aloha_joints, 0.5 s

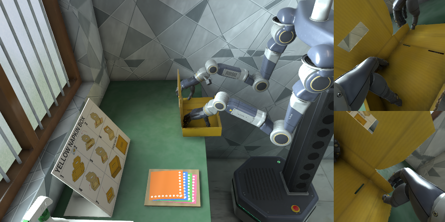R joints 2 18 -6 92 4 -60 -3, 579 -159 840, 21 3 -98, 97 12 21, 34, tips 15 23 125, 21 71 126, 4 72 125, -12 72 122, -28 73 109. L joints -5 16 -12 93 10 -71 -5, 508 50 813, 1 -5 -100, -91 41 -3, 96, tips 16 15 122, 21 -106 124, 4 -114 123, -12 -107 121, -28 -102 104. Torso joints 573. Base. Camera 560 1091 1730, 8 -78 -62, -100 -6 -6
[-0.088, 0.285, -0.216, 1.623, 0.169, -1.233, -0.089, 1.00, 0.016, 0.015, 0.122, 0.021, -0.106, 0.124, 0.004, -0.114, 0.123, -0.012, -0.107, 0.121, -0.028, -0.102, 0.104, 0.034, 0.306, -0.105, 1.601, 0.074, -1.048, -0.051, 0.35, 0.015, 0.023, 0.125, 0.021, 0.071, 0.126, 0.004, 0.072, 0.125, -0.012, 0.072, 0.122, -0.028, 0.073, 0.109, 0.573, 0.000, 0.000, 0.000]

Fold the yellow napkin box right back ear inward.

[-0.086, 0.276, -0.215, 1.593, 0.176, -1.225, -0.096, 0.99, 0.015, 0.006, 0.125, 0.021, -0.107, 0.124, 0.005, -0.096, 0.127, -0.012, -0.107, 0.122, -0.028, -0.104, 0.102, 0.048, 0.150, -0.121, 1.782, 0.174, -1.073, -0.189, 0.35, 0.015, 0.022, 0.125, 0.021, 0.071, 0.126, 0.004, 0.071, 0.125, -0.012, 0.073, 0.122, -0.028, 0.073, 0.109, 0.572, 0.000, 0.000, 0.000]
